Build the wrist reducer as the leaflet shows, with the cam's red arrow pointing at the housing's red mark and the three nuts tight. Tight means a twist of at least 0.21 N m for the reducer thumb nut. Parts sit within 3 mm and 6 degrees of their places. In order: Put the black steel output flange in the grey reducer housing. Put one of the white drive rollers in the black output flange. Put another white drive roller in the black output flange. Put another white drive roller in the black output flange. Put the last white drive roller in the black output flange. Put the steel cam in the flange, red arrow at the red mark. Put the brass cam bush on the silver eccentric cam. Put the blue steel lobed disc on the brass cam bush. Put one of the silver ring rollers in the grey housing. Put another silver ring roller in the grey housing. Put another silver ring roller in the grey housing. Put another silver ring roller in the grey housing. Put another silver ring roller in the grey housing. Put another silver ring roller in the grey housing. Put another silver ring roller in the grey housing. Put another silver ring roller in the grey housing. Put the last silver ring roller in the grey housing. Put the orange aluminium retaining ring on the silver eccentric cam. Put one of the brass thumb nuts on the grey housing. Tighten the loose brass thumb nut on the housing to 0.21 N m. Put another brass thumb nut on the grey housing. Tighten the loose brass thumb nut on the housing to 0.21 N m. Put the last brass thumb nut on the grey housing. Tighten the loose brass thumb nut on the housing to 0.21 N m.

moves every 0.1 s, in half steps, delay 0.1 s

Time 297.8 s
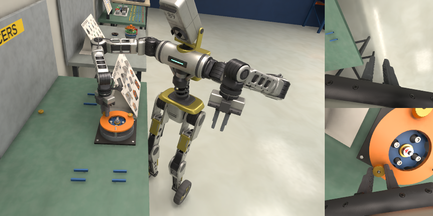C534 R447684489500600500569500428025e424615557 L567620403496599489593500464020e627593443

R500500500500604500500e500500500
R500500500500604500500
R500500500500604500500
R500500500500604500500
R500498500500604500500
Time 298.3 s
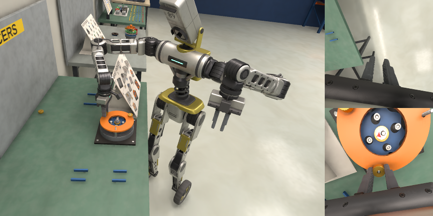C534 R447684490500600500481500402025e424616557 L567620403496599489593500464020e627593443

R500498500500604500500e500500500
R500498500500604500500
R499498499500604500500
R499498499500604500500
R499498499500604500500
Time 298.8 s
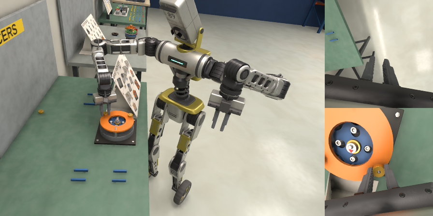C534 R447684490500600500408500460025e424617557 L567620403496599489593500464020e627593443

R499498499500606500500e500496497
R499498499500606500500
R499498499500604500500
R499498499500604500500
R499498499500604500500
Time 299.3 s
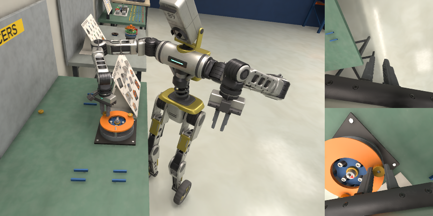C534 R447684490500600500415500553025e424618557 L567620403496599489593500464020e627593443

R499498499500604500500
R499498499500604500500
R499498499500604500500e500500500
R499498499500604500500
R499498499500604500500
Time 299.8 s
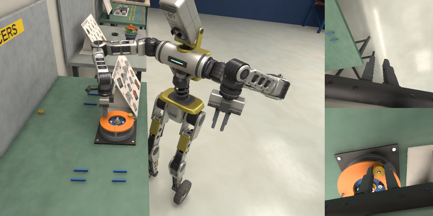C534 R447684489500600500495500600025e425620558 L567620403496599489593500464020e627593443

R497498500500598500500
R497498500500562500500
R497498500500524500500
hold
hold
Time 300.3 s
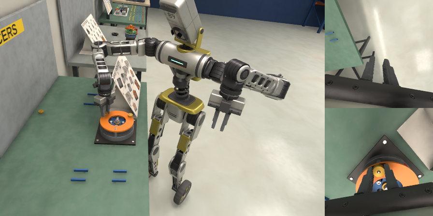C534 R447684489500600500550500587025e425621558 L567620403496599489593500464020e627593443

R499498499500490500510
R499498499500478500509
R500500500500446500500
R501500501500414500500e500490494
R501500501500398500500
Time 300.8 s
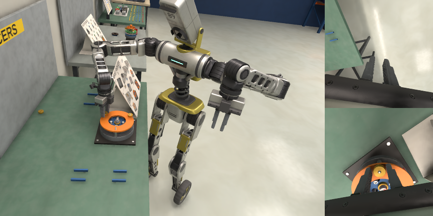C534 R446684489500600499524501597034e425621558 L567620403496599489593500464020e627593443

R501500501500396500500
R499500501501396501500
R500500500500396500500
R500500500500396500500
R500500500500396500500e500492497
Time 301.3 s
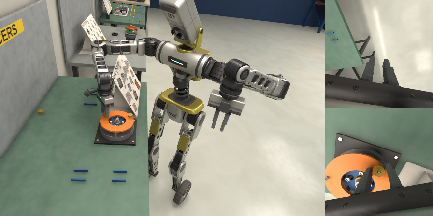C534 R447684489500600500434500575034e425619557 L567620403496599489593500464020e627593443

R500500500500396500500
R500500500500396500500
R500500500500396500500
R500500500500396500500
R500500500500396500500
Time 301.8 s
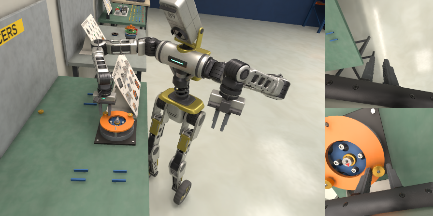C534 R447684490500600500401500488034e424618557 L567620403496599489593500464020e627593443

R500500500500396500500e500492497
R500500500500396500500
R500500500500396500500
R500500500500396500500
R500500500500396500500
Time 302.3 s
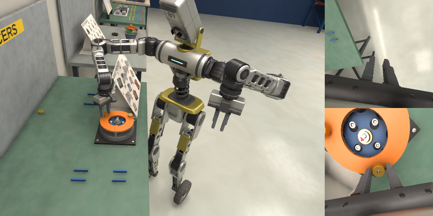C534 R447684489500600500454500411034e424617557 L567620403496599489593500464020e627592443

R500500500501396499500e500492494
R500500500501396499500
R499500499500396500500
R500500500500396500500
R500500500500396500500
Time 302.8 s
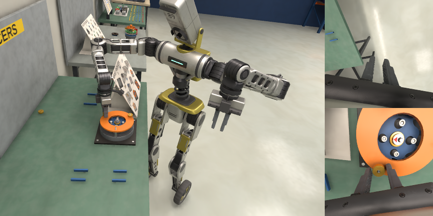C534 R446684489500600500547500412034e424616557 L567620403496599489593500464020e627593443

R500500500500402500500
R500500500500438500500
R500500500500478500500
hold
R500500500500500500500
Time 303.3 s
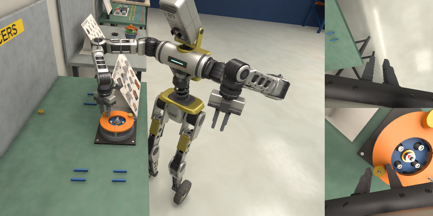C534 R447684489500600500587500451034e424616557 L567620403496599489593500464020e627593443

hold
R500500500500502500481
R500500500500508500500e500492497
R500500500500520500500
R500500500500554500500
R500500500500586500500
R500500500500602500500
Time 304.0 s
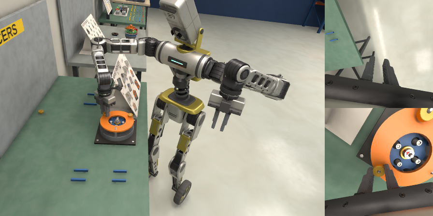C534 R447684489500600500575500434025e424615557 L567620403496599489593500464020e627593443

R500500500500604500500
R500498500500604500500
R500498500500604500500
R500498500500604500500e500498500
R500498500500604500500
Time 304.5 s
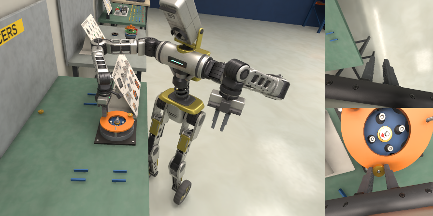C534 R447684490500600500490500400025e424617557 L567620403496599489593500464020e627593443

R500498500500604500500
R500498500500604500500
R499498499500604500500
R499498499500604500500e500496497
R499498499500606500500
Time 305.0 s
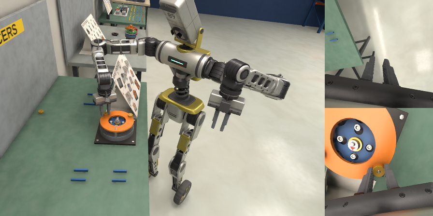C534 R447684490500600500413500451025e424618557 L567620403496599489593500464020e627593443

R499498499500606500500
R499498499500604500500
R499498499500604500500
R499498499500604500500
R499498499500604500500
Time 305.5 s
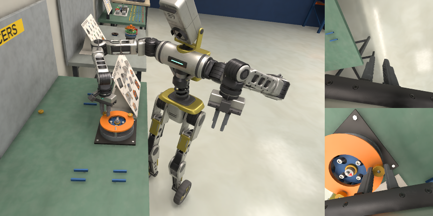C534 R447684490500600500410500545025e424618557 L567620403496599489593500464020e627593443

R499498499500604500500
R499498499500604500500e500498500
R499498499500604500500
R499498499500604500500
R497498500500606500500
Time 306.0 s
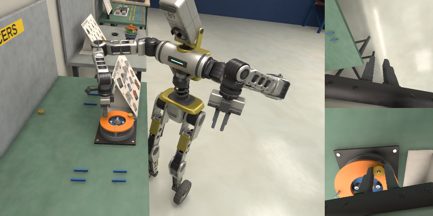C534 R447684490500600500485500599025e425619558 L567620403496599489593500464020e627593443

R497498500500598500500
R497498500500562500500
hold
hold
hold
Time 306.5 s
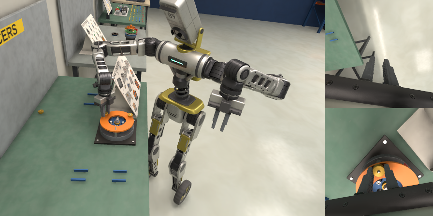C534 R447684489500600500549500587025e425621558 L567620403496599489593500464020e627593443

R497498500500492500510
R497498500500478500509
R500498500500446500500
R501500501501414499500e500492494
R501500501501398499500
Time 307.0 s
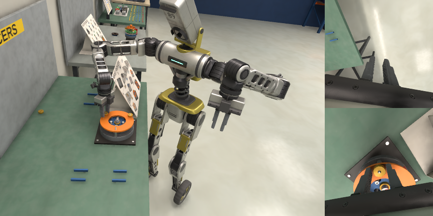C534 R446684489500600499532501595034e425620558 L567620403496599489593500464020e627593443

R500500500500396500500
R500500500500396500500
R500500500500396500500
R500500500500396500500e499490501
R500500500500396500500
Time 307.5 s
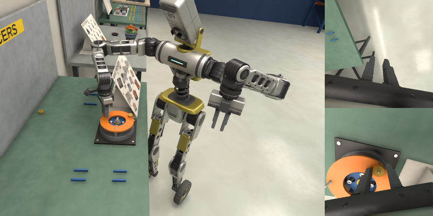C534 R447684489500600500441500581034e425619557 L567620403496599489593500464020e627593443

R500500500500396500500
R500502500500396500500
R500500500500396500500
R500500500500396500500
R500500500499396499500e500492497
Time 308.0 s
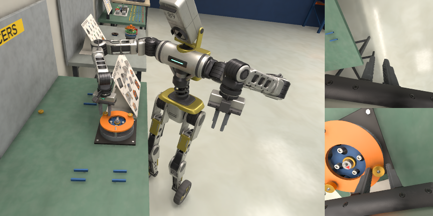C534 R446684489500600500400500497034e425618557 L567620403496599489593500464020e627593443

R500500500499396499500
R500498500500396500500
R500500500500396500500
R500500500500396500500
R500500500500396500500
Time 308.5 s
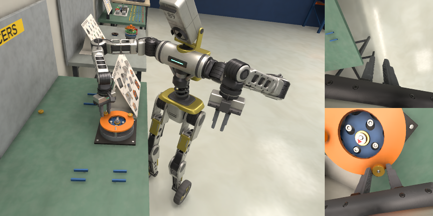C534 R447684489500600500446500416034e424617557 L567620403496599489593500464020e627593443

R500500500500396500500e500492497
R500500500500396500500
R500500500500396500500
R500500500500396500500
R500500500500396500500
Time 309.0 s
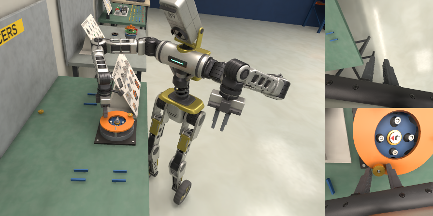C534 R447684489500600500538500408034e424616557 L567620403496599489593500464020e627593443

R500500500500402500500
R500500500500438500500e500492497
hold
hold
hold
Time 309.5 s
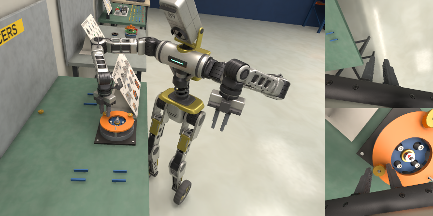C534 R446684489500600500587500451034e424614557 L567620403496599489593500464020e627593443

R500500500500508500481
R500500500500520500500
R500500500500554500500
R500500500500586500500
R500500500500602500500
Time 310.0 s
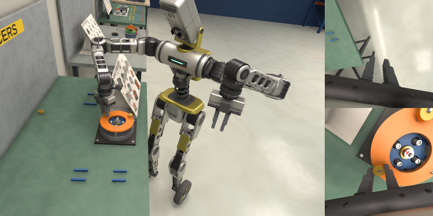C534 R447684489500600500576500434025e424615557 L567620403496599489593500464020e627593443

R500500500500604500500
R500500500500604500500
R500500500500604500500e500496497
R500500500500604500500
R500500500500604500500
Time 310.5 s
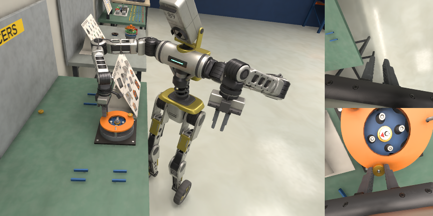C534 R446684490500600500490500400025e424616557 L567620403496599489593500464020e627593443

R500500500500604500500
R500500500500604500500
R501500499500604500500
R500500497500604500500
R499500499500604500500e500498500
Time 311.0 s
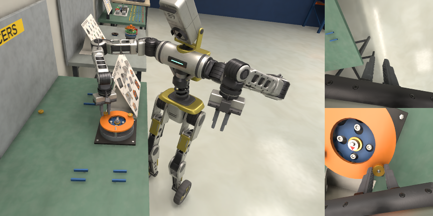C534 R447684490500600500413500451025e424617557 L567620403496599489593500464020e627593443

R499500499500604500500
R499500499500606500500
R499500499500606500500
R499500499500604500500
R499500499500604500500
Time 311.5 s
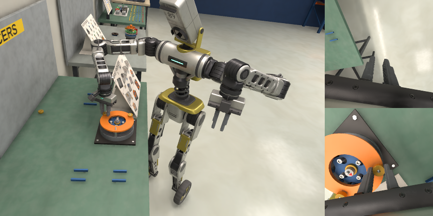C534 R447684490500600500411500545025e425618557 L567620403496599489593500464020e627593443

R499500499500604500500e500500500
R499500499500604500500
R499500499500604500500
R497500500500604500500
R497500500500604500500
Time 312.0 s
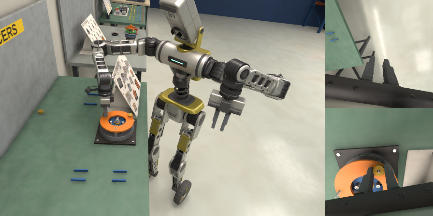C534 R447684490500600500486500599025e425619557 L567620403496599489593500464020e627593443

R497500500500598500500
R497500500501562501500
R497500500501524501500
hold
hold
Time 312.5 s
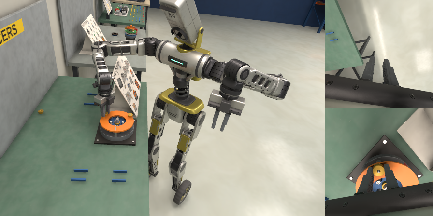C534 R447684489500600500550500587025e425621558 L567620403496599489593500464020e627593443

R497498500500492500510e499490499
R497498500500478500509
R499500501500444500500
R500500500500414500500
R500500500500400500500
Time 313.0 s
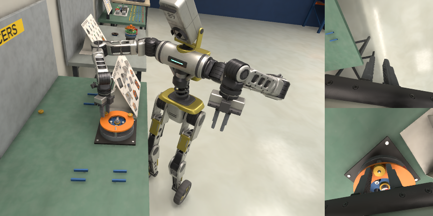C534 R446684489500600500532500595034e425620558 L567620403496599489593500464020e627593443

R500500500500396500500
R500500500500396500500
R500500500500396500500e500490494
R500500500500396500500
R500500500500398500500
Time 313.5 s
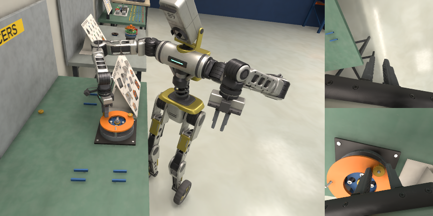C534 R446684489500600500441500581034e425619557 L567620403496599489593500464020e627593443

R501500501500398500500
R500500500500396500500
R500500500500396500500
R500500500500396500500
R500500500500396500500e500492497
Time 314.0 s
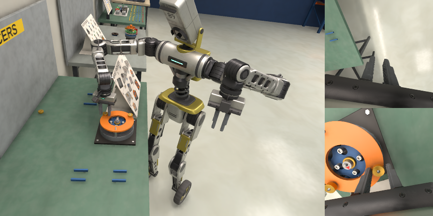C534 R446684489500600500400500499034e424618557 L567620403496599489593500464020e627593443

R500500500500398500500
R500500500499398499500
R500500500501404499500
R500500500500438500500
hold
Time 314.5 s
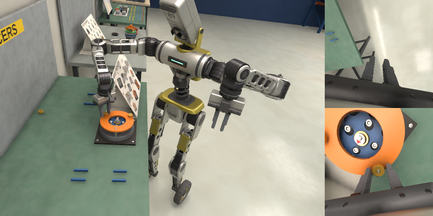C534 R446684490500600500442500419034e424617557 L567620403496599489593500464020e627593443

hold
hold
R500500500501508499481
R500500500500522500500
R500500500500554500500
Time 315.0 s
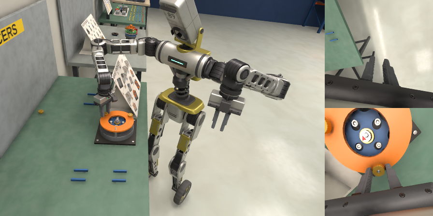C534 R447684490500600500449500414026e424617557 L567620403496599489593500464020e627593443

R500500500500584500500e500494497
R499500499500598500500
R499500499500600500500
R499500499500602500500
R499500499500602500500
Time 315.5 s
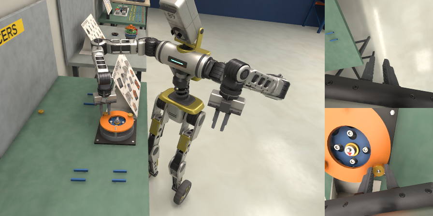C534 R447684490500600500405500470025e424617557 L567620403496599489593500464020e627593443

R499500499500602500500
R499500499500602500500
R499500499500602500500
R499500499500602500500e500500500
R499500499500602500500
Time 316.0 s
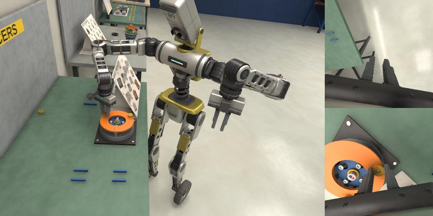C534 R447684490500600500419500559025e424619558 L567620403496599489593500464020e627593443

R499500499500604500500
R499500499500606500500
R500500500500604500500
R500500500501604501500
R500500500500604500500e500500500
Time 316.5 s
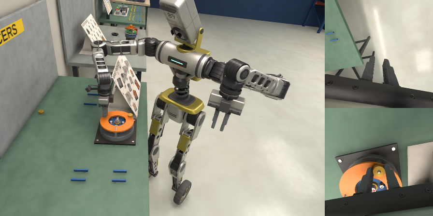C534 R446684489500600500500500600028e425620558 L567620403496599489593500464020e627593443

R501500499500602500500
R500500500500596500500
R500500500500562500500
R499500499500524500500
hold
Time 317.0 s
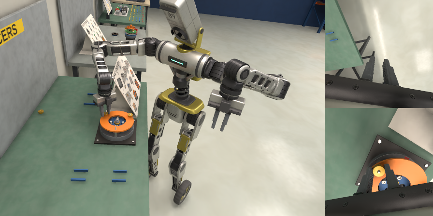C534 R447684490500600500574500568027e425621558 L567620403496599489593500464020e627593443

hold
R499500499500500500510
R499500499500500500508
hold
hold
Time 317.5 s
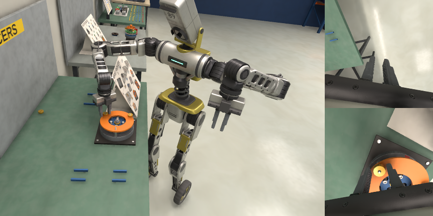C534 R446684489500600500575500566035e425621558 L567620403496599489593500464020e627593443

R501486501
R501460501
R499436504500494500500
R494422508500484500500
R491412514500476500500
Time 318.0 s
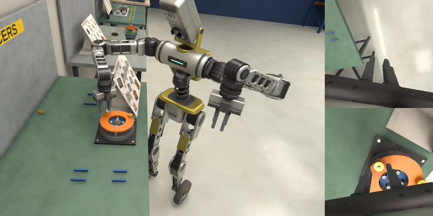C534 R446676490500600500574500567035e424618558 L567620403496599489593500464020e627593443

R490406518500472500500e496456516
R490406518501468499500
R491406520501466499500
R490406521500466500500
R488404520500468500500
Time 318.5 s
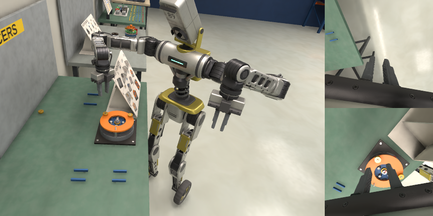C534 R444651494500600500553500585035e424608563 L567620403496599489593500464020e627593443

R488406520500468500500e504456507
R490406518500466500500e508438511
R490414518501470501500e511436511
R493426515501476501500e511446511
R494450511501482499500e510462507
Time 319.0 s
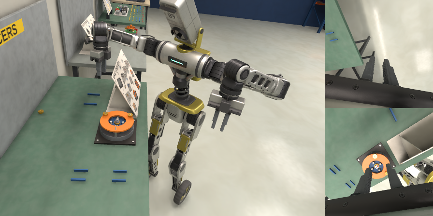C534 R441626500500600500526501597035e425595566 L567620403496599489593500464020e627593443

Re504484504
hold
R499500499
hold
hold
hold
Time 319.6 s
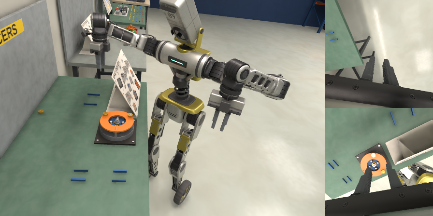C534 R440620501500600500518500598035e426590567 L567620403496599489593500464020e627593443

R500500500500498500500
R500500500500494500500
R500500500500490500500
R500502500500484500500
R500502500500480500500
R500500500500476500500e501496501
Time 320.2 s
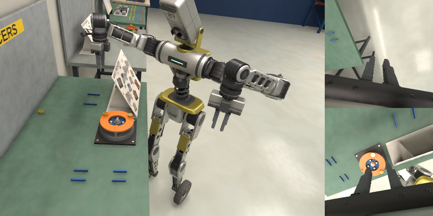C534 R440620501500600500508500600035e426590567 L567620403496599489593500464020e627593443

R500500500500472500500
R500500500500468500500
R500500500500462500500e501496501
R500500500500458500500
R501498499500456500500
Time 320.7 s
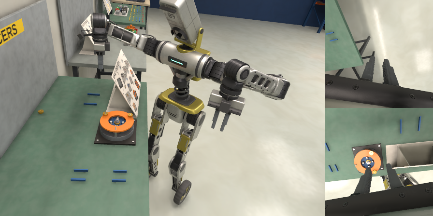C534 R440620501500600500478500598035e426590567 L567620403496599489593500464020e627593443

R501500499500452500500e501494501
R500500500500448500500
R500500500500446500500
R500500500500442500500e500500503
R500500500500440500500
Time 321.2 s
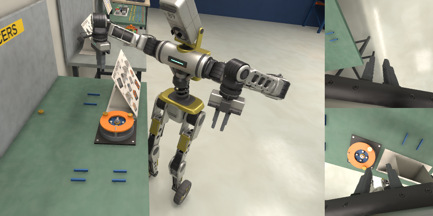C534 R440620501500600501436499577035e426589567 L567620403496599489593500464020e627593443

R500500500499438499500e503492506
R500500500499434499500
R500500500500432500500e500498503
R500502500500432500500
R500500500500430500500e501494501
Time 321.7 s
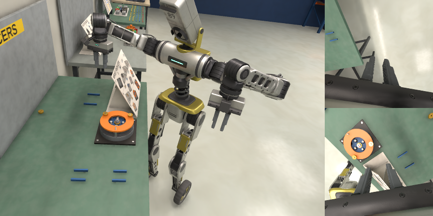C534 R440620501500600500404500527035e427588568 L567620403496599489593500464020e627593443

R500500500500428500500
R500498500500428500500e503494503
R500500500500428500500
R500500500500426500500e503492503
R500500500500426500500
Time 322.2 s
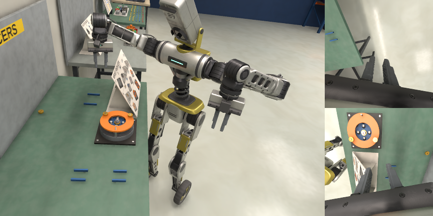C534 R440620501500600500408500461035e427588568 L567620403496599489593500464020e627593443

R500500500500428500500e501496501
R500500500500430500500
R500500500500430500500e501496501
R500500500500430500500
R500500500500432500500e501496501
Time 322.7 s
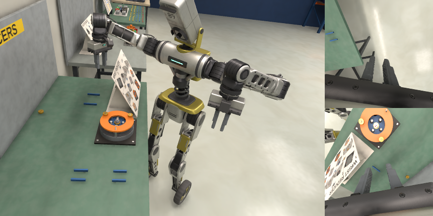C534 R440620501500600500452500412035e427587568 L567620403496599489593500464020e627593443

R499500501500434500500
R500500500500436500500e503492503
R500500500500440500500
R500500500500442500500e501496501
R500500500501444499500
